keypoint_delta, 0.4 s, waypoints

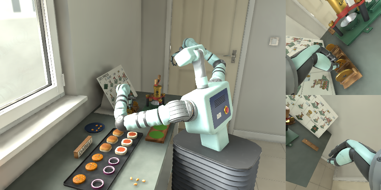R 262 442 1842, 0 100 0, -91 0 42, 5, tips 12 31 105, 18 48 105, 3 48 105. L -81 677 1510, 2 100 7, -26 7 -96, 0, tips 13 -32 104, 19 -42 105, 4 -43 105. Base. Camera 1531, 0 36 93, 100 -1 0

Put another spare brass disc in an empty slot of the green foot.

R499500500505500499496500502t500500500i500500500m500501500 L518462494502500499502500499t502488495i498507497m500505498 B500500500
